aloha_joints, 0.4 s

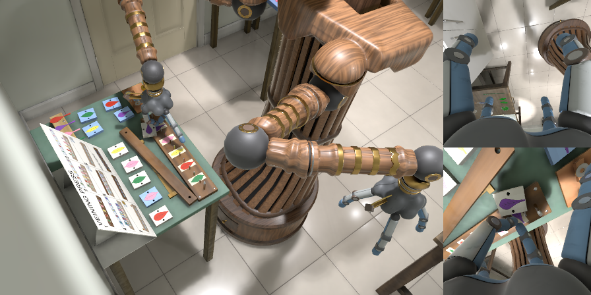R joints 47 99 -112 129 83 -68 -115, 508 -170 67, 0 0 -100, -96 -29 1, 0, tips 0 -11 179, 145 0 159, 0 8 179, -145 0 159. L joints 14 107 72 132 -115 -91 -17, 148 626 345, 0 0 -100, 68 -74 0, 195, tips 0 110 179, 110 0 179, 0 -110 179, -110 0 179. Torso joints 280. Camera 831 803 1383, -31 -47 -83, -88 48 6
[0.253, 1.873, 1.255, 2.308, -2.001, -1.593, -0.297, 1.00, 0.000, 0.110, 0.179, 0.110, 0.000, 0.179, 0.000, -0.110, 0.179, -0.110, 0.000, 0.179, 0.821, 1.729, -1.948, 2.257, 1.454, -1.183, -2.003, 0.00, 0.000, -0.011, 0.179, 0.145, 0.000, 0.159, 0.000, 0.008, 0.179, -0.145, 0.000, 0.159, 0.280]

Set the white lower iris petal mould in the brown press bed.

[0.252, 1.874, 1.252, 2.306, -2.005, -1.595, -0.296, 1.00, 0.000, 0.110, 0.179, 0.110, 0.000, 0.179, 0.000, -0.110, 0.179, -0.110, 0.000, 0.179, 0.830, 1.733, -1.918, 2.253, 1.469, -1.202, -1.710, 0.25, 0.000, -0.036, 0.179, 0.146, 0.000, 0.158, 0.000, 0.036, 0.179, -0.146, 0.000, 0.158, 0.279]
